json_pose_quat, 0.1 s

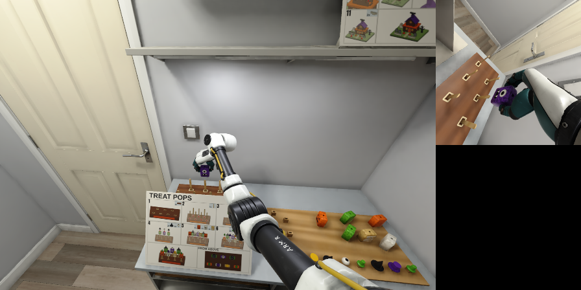R 671 -223 206, 25 -13 -96, 48 88 1, 41, tips 15 18 124, 23 74 125, 6 74 125, -10 43 56, -22 42 51. Base. Head -23 33. Camera 75 -39 759, 77 -33 -55, -40 -92 0
{"arm": {"position": [0.671, -0.223, 0.206], "rotation": [0.137, 0.244, 0.960, -0.031], "gripper": 0.041, "thumb": [0.015, 0.018, 0.124], "index": [0.023, 0.074, 0.125], "middle": [0.006, 0.074, 0.125], "ring": [-0.010, 0.043, 0.056], "little": [-0.022, 0.042, 0.051]}, "base": [0.000, 0.000, 0.000], "head": [-0.409, 0.574]}

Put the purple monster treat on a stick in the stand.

{"arm": {"position": [0.671, -0.223, 0.197], "gripper": 0.027, "thumb": [0.016, 0.029, 0.122], "index": [0.023, 0.068, 0.125], "middle": [0.006, 0.068, 0.123], "little": [-0.022, 0.042, 0.050]}}
